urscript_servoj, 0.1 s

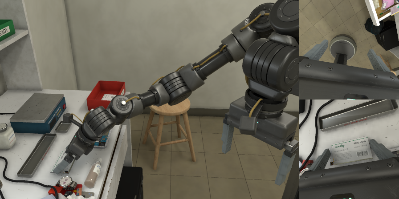R joints 39 32 -19 59 -12 -61 -116, 708 -566 18, 49 -46 -74, -71 -71 -3, 110. L joints 129 -8 -129 87 -46 41 -172, 528 -6 275, 0 0 -100, 0 -100 0, 110. Torso joints 702. Camera 960 191 656, -56 -67 -49, -76 65 -1
servoj([0.6732, 0.5598, -0.3266, 1.0304, -0.2125, -1.0655, -2.0207]) # right
rq_move(0) # right
servoj([2.2468, -0.1423, -2.2590, 1.5152, -0.8014, 0.7078, -3.0100]) # left
rq_move(0) # left
set_torso([0.702])

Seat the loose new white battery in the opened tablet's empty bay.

servoj([0.6893, 0.5571, -0.3473, 1.0105, -0.2100, -1.0787, -2.0294]) # right
